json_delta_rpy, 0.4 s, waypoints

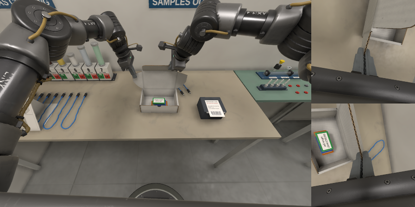R 672 -54 246, 52 24 -82, 84 1 54, 2. L 696 143 171, 0 -29 -96, -100 -1 0, 2. Base. Head 2 49. Camera 128 3 592, 65 2 -76, 4 -100 0

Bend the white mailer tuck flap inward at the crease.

{"right": {"position": {"x": -0.6, "y": -0.1, "z": -1.2}, "rotation": {"roll": 0.5, "pitch": 0.5, "yaw": 0.0}, "grip": 0.37}, "left": {"position": {"x": -0.2, "y": -0.4, "z": -0.1}, "rotation": {"roll": 0.0, "pitch": 0.2, "yaw": 0.0}, "grip": 0.00}, "base": {"forward": -0.1, "left": 0.0, "turn_left": 0.0}}
